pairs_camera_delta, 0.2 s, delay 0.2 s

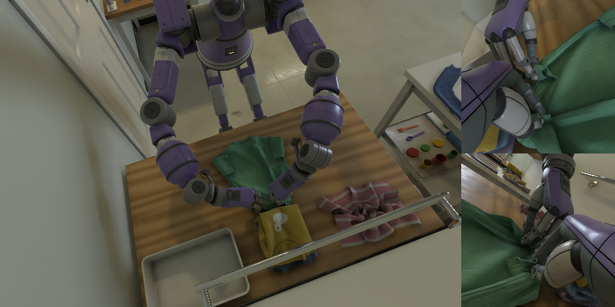R 85 168 867, 52 45 73, 85 -21 -48, 0, tips 16 49 121, 22 59 126, 3 54 124, -13 50 122. L 170 140 873, 15 48 87, 84 -52 14, 0, tips 12 -46 121, 19 -57 125, 3 -57 125, -12 -48 120. Base. Camera 872, -11 -49 -86

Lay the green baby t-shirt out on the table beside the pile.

R: position x=+0 y=+0 z=+0 rotation rx=+0.0 ry=+0.0 rz=+0.1 thumb thumb_x=+3 thumb_y=+21 thumb_z=-11 index index_x=-2 index_y=-23 index_z=-10 middle middle_x=+2 middle_y=-7 middle_z=-4 ring ring_x=+0 ring_y=+0 ring_z=+0 | L: position x=-1 y=+0 z=-1 rotation rx=+0.4 ry=-0.1 rz=+0.0 thumb thumb_x=+4 thumb_y=+10 thumb_z=+2 index index_x=+2 index_y=-3 index_z=-1 middle middle_x=+1 middle_y=-6 middle_z=+0 ring ring_x=+0 ring_y=-14 ring_z=+2 | base forward=+0 left=+0 turn_left=+0.0
